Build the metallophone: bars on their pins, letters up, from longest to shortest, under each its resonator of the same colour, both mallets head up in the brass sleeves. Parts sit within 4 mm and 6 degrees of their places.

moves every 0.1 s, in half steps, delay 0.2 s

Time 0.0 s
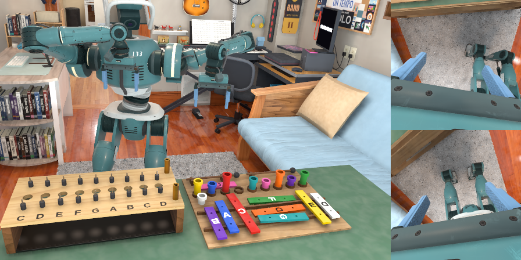C524 R432606566500600500400500504110e357560556 L520618562499600500400499504110e556563629

hold
B501501502
B503503509
B507506518
B510509527
B513512536
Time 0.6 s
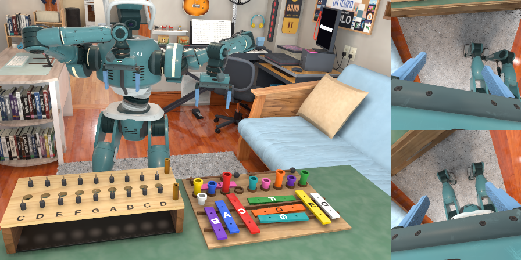C524 R435606565500600500400500501110e361560553 L523617564499600500400499501110e557563631

B515515544
B518517551
B520519557
B522522563
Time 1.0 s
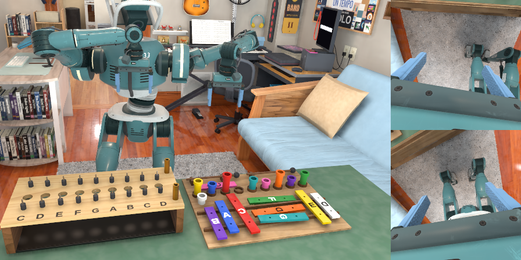C524 R451606559500600500401500488110e379560538 L538617570499600500401499488110e563563641

B524524569
B525525573
B526526576
B527527578
